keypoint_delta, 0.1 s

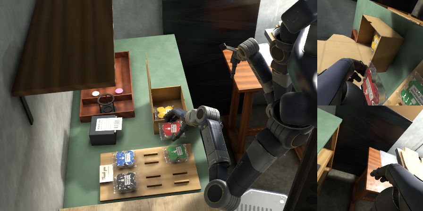R 307 1087 1395, -16 99 4, 17 -2 99, 96, tips 15 -12 123, 21 106 124, 4 106 125, -13 107 122, -28 104 102. L 10 1124 1042, -60 79 -8, 12 -1 -99, 85, tips 15 2 124, 20 -97 125, 4 -98 125, -13 -91 122, -28 -92 108. Base. Camera 1250, -3 69 73, 100 4 0

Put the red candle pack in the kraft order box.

R500500500500500501500501501 L494500552497500516501499487t500486501i501508502m500504500r500500500l500500500 B500500500
